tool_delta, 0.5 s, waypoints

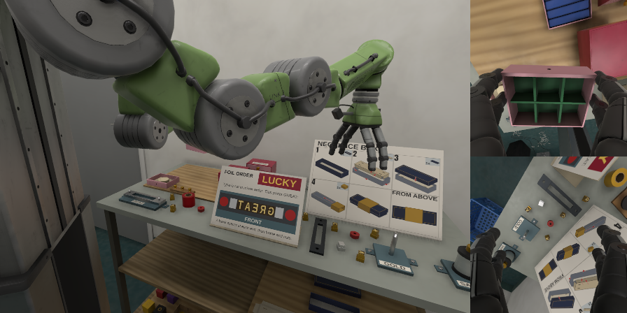R 339 176 603, 0 100 0, -28 0 96, 126, tips 18 -74 147, 18 74 147, -18 74 147, -18 -74 147. L -135 234 1036, 0 100 0, 78 0 -62, 117, tips 18 67 147, 18 -66 147, -18 -66 147, -18 66 147. Base. Camera 456, 0 28 96, 100 -1 0

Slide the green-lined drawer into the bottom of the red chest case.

R500499500 L569609482500500566485t500491502i500514503m500514503r500486503 B500500500
